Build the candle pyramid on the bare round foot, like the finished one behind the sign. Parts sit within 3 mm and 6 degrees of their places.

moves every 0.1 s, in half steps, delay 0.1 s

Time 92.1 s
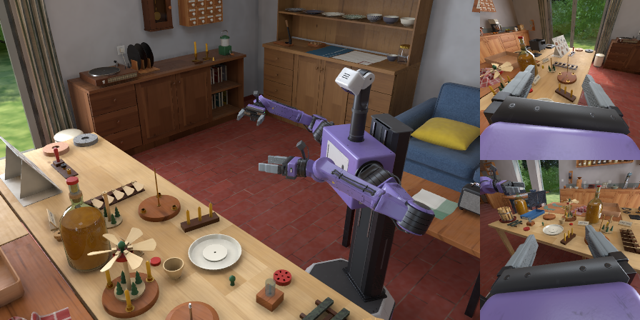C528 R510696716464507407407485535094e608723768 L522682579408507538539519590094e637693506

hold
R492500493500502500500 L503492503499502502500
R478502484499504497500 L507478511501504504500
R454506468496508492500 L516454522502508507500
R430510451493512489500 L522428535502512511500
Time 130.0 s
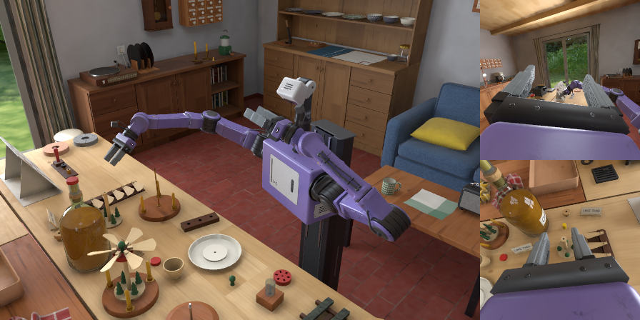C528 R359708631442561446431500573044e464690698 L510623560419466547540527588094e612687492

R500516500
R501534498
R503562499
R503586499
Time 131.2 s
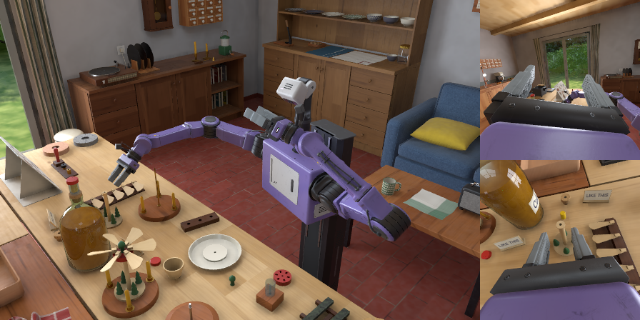C528 R359734630442561446431500573044e464698701 L510623560419466547540527588094e612687492

R494514494
R486530487
R474550478
R465560471
R467558472
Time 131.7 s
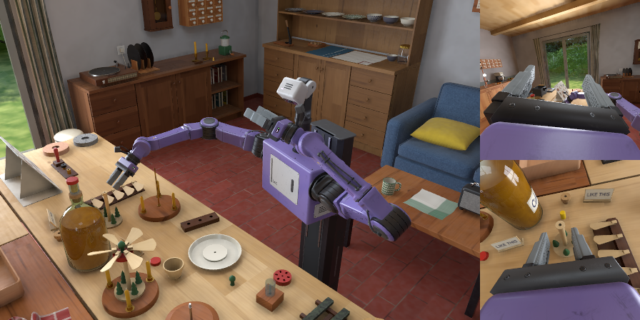C528 R356739628442561446431500573044e461700696 L510623560419466547540527588094e612687492

R475548475
R480538483
R484530484
hold
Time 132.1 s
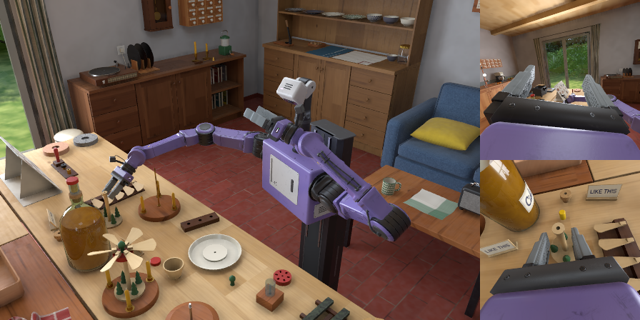C528 R352748624443561446431500573044e458704689 L510623560419466547540527588094e612687492

R493510496
hold
R500500500
hold
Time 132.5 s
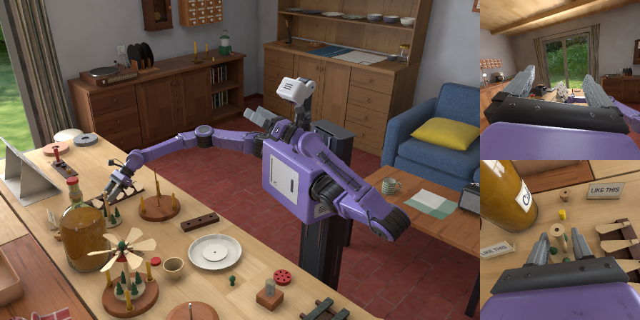C528 R350750623442561446431500573044e458705688 L510623560419466547540527588094e612687492

R500500500500500500464
hold
hold
hold
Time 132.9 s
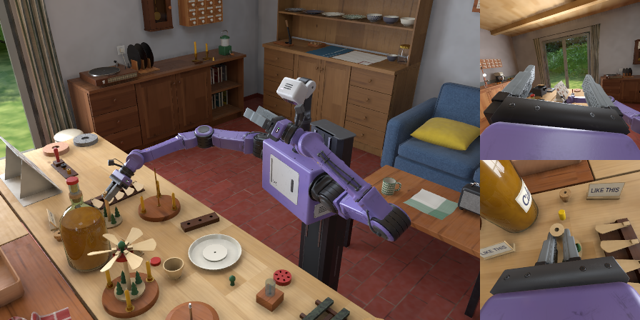C528 R350750623442561446431500573016e458705688 L510623560419466547540527588094e612687492

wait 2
R502482501500502500500
R504462499500504500500
R515428499500514500500
R528404499500524500500
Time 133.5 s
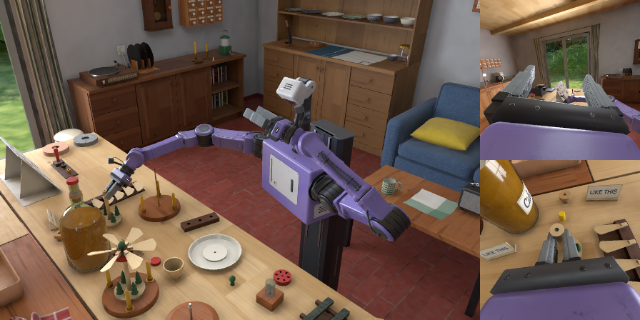C528 R351745623441561447433500575016e458702689 L510623560419466547540527588094e612687492

R540384499500536500500
R549380500500544500500
R552382501498548499500
R554390502498550499500
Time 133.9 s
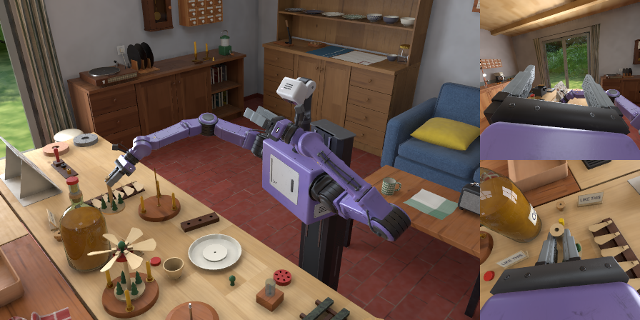C528 R358725623431561462452500588016e463688695 L510623560419466547540527588094e612687492

R557400500500550500500
R559412501500552500500
R563424500500552500500
R568438500500552500500
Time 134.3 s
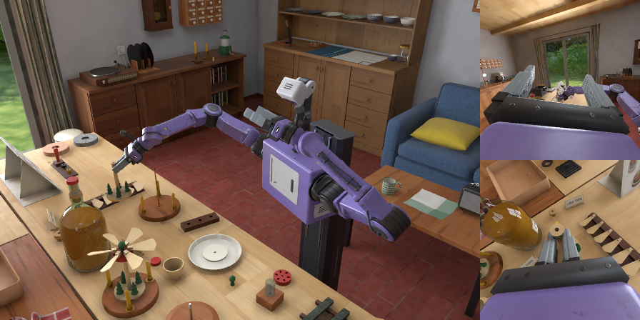C528 R368710623423561484480500598016e467678694 L510623560419466547540527588094e612687492

R572450499500550500500
R575462498500550500500
R578474499500550500500
R581484498503550499500
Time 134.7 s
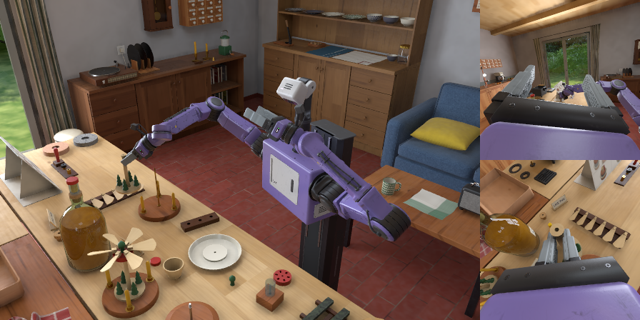C528 R381702623421561506508501600016e470668690 L510623560419466547540527588094e612687492

R585494497503552499500
R590500497501552498500
R597504495501552498500
R601508494501550498500
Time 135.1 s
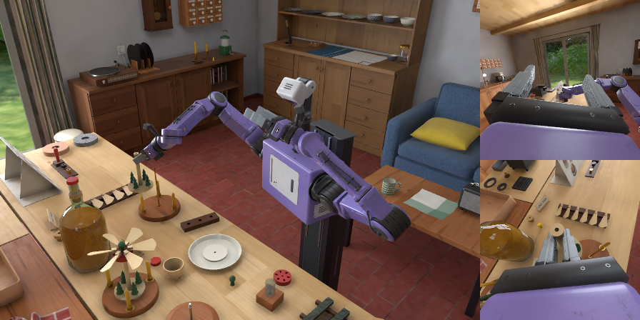C528 R395701622426561529537501593016e473660681 L510623560419466547540527588094e612687492

R608512492501550498500
R615516492501550498500
R617518491501548498500
R615520490501544498500
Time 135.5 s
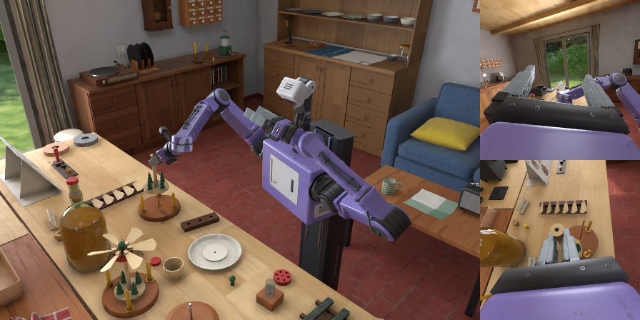C528 R414704621437561549562501579016e477654671 L510623560419466547540527588094e612687492

R596518490501536498500
R572516493501526498500
R544510496
hold
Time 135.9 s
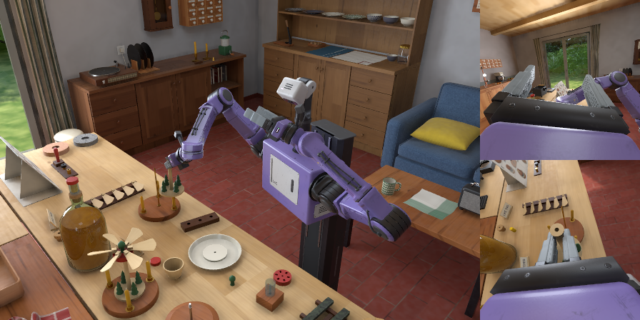C528 R427706619446561559574501567016e479651665 L510623559419466547540527588094e612687492

hold
hold
hold
R494490504
R487476514
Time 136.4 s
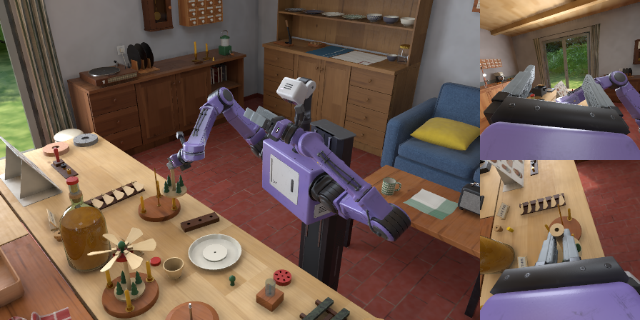C528 R428706619447561559575500567016e480651665 L510623560419466547540527588094e612687492

R473454529
R462434542
R452422554
R442418565
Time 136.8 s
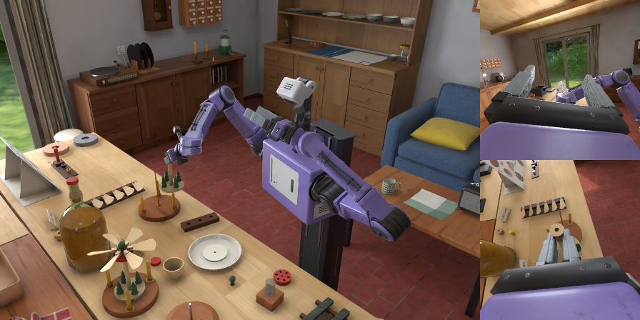C528 R423698624447561559575500567016e482649670 L510623560419466547540527588094e612687492

R433432574
R426452581
R426478581
R433494574
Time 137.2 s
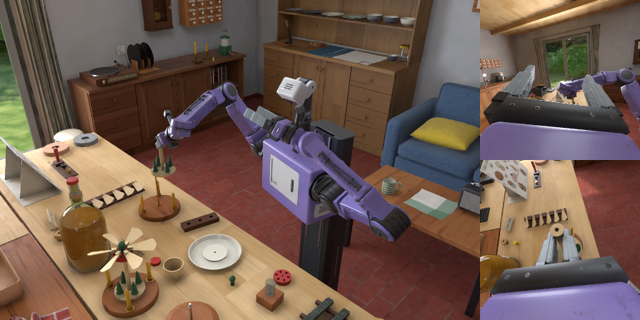C528 R412688637447561559575500567016e484649677 L510623560419466547540527588094e612687492

R448506559
R465514541
R480518521
R493520508
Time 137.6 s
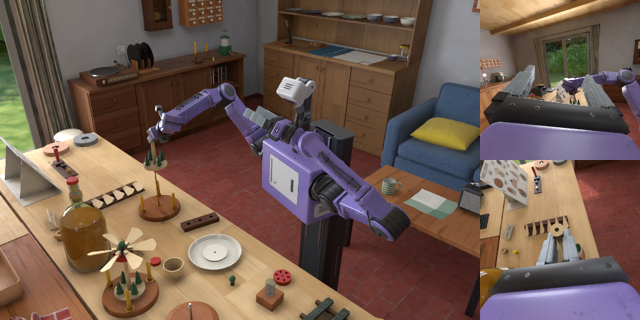C528 R403689647447561559575500567016e482652682 L510623560419466547540527588094e612687492

R497520501
R500520500
R500520500
R502518501
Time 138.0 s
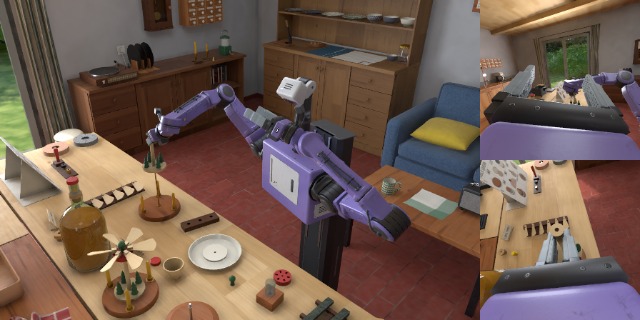C528 R403692647447561559575500567016e480653683 L510623560419466547540527588094e612687492

R502512501
hold
hold
R501500498
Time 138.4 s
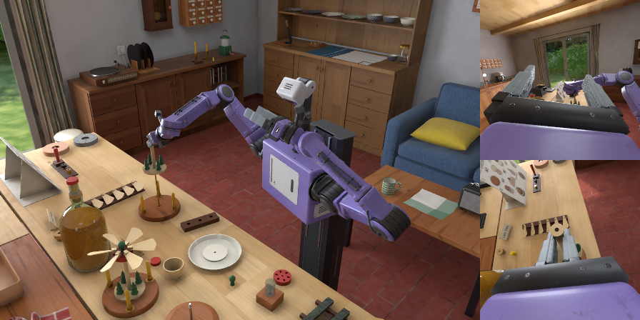C528 R403694647447561559575500567016e480654683 L510623560419466547540527588094e612687492

hold
hold
R500516500
R500536500
R500564500
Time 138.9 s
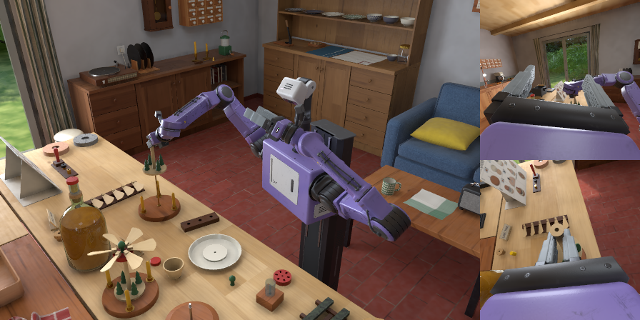C528 R403697647447561559575500567016e479654683 L510623560419466547540527588094e612687492

R500586500
R502600501
R502606501
R503608499
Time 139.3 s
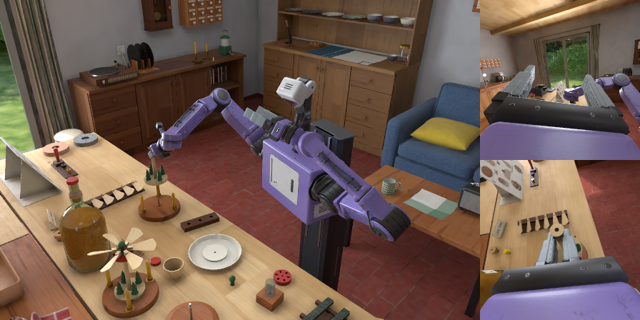C528 R403712647447561559575500566016e475659684 L510623560419466547540527588094e612687492

R503608499
R503608499
R503606499
R503590499
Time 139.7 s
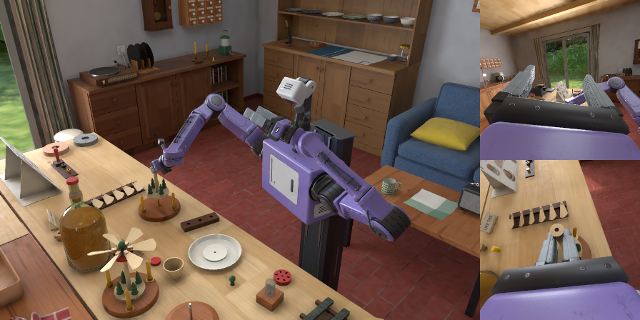C528 R403731647447561559575500566016e469666684 L510623560419466547540527588094e612687492

R503572499
R503550499
R503536499
R503520499
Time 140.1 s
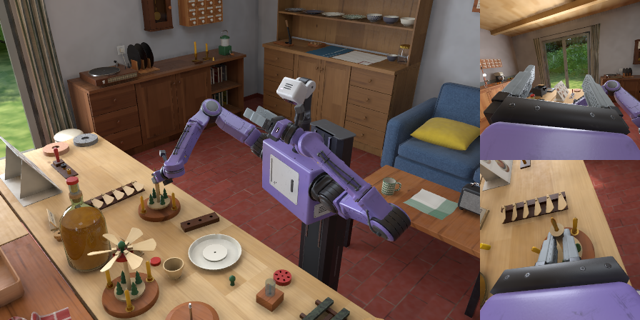C528 R403741647447561559575500567016e466671682 L510623560419466547540527588094e612687492

R502508501500500500528
hold
hold
hold
